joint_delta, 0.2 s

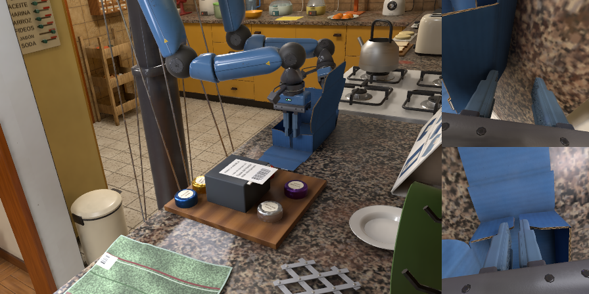R joints -18 10 89 0 -98 -72, 475 -86 61, 1 0 -100, -100 -1 -1, 15. L joints 18 0 87 44 -80 -15, 493 187 54, 35 -61 -71, -1 75 -66, 48. Torso joints 841. Base. Camera 921 -1085 542, -52 74 -43, 83 55 -8

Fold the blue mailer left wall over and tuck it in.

R501501485502510499502 L484498501551500521503 B500500500
